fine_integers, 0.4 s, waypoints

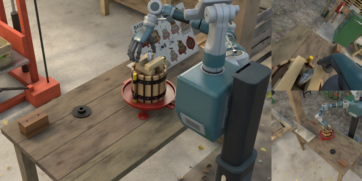R 539 -185 264, -13 3 -99, 0 100 3, 96, tips 16 -15 121, 21 105 124, 4 109 123, -12 110 120, -28 108 100. Base. Camera -572 988 1258, 57 -57 -59, -71 -71 0
53947,-18451,26428,-15,-30101,-413,9600,1588,-1537,12148,2106,10550,12423,389,10947,12349,-1245,10999,11971,-2809,10771,9991,0,0,0

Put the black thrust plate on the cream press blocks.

55068,-18401,31095,-16,-30031,-335,9600,1563,-1561,12118,2108,10973,12214,396,10921,12366,-1238,11008,11964,-2785,10808,10029,13,-18,1
